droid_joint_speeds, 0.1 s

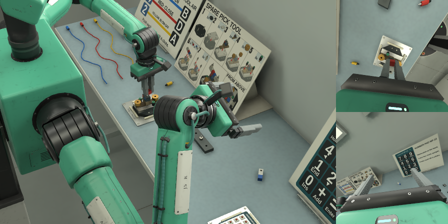R joints 12 65 45 138 81 -87 -135, 434 -425 1359, 90 18 -40, 4 -94 -34, 110. L joints 87 48 -101 122 -99 80 -3, 468 189 986, 0 0 -100, -98 -22 0, 14. Torso joints 724. Base. Camera -122 -1189 2125, 33 69 -64, 89 -45 -2

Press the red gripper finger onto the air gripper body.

[0.01, 0.02, -0.01, -0.02, 0.01, 0.01, 0.00, 0.00, -0.02, 0.16, 0.00, -0.01, -0.01, -0.02, -0.64, 1.00, -0.007, 0.000, 0.000, 0.00]
